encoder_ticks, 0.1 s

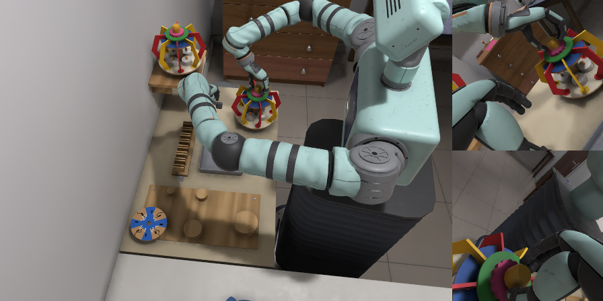R joints 57 63 -61 97 153 -120 -74, 370 -261 177, 0 1 -100, -93 36 0, 31, tips 12 18 104, 18 61 106, 3 61 105. L joints 86 20 -81 63 132 -58 -30, 499 -103 211, -2 -3 -100, 5 100 -3, 61, tips 13 -3 105, 18 -76 105, 3 -76 105. Torso joints 316. Base. Camera 243 674 1082, 15 -56 -81, -97 -25 0
2697,2768,1349,3152,3787,682,1202,31,12,18,104,18,61,106,3,61,105,3031,2278,1128,2763,3552,1387,1706,61,13,-3,105,18,-76,105,3,-76,105,316,0,0,2048

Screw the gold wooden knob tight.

2701,2768,1345,3153,3789,678,1207,30,12,18,104,18,61,106,3,61,105,3031,2278,1128,2762,3553,1387,1705,61,13,-2,105,18,-76,105,3,-76,105,316,0,0,2048
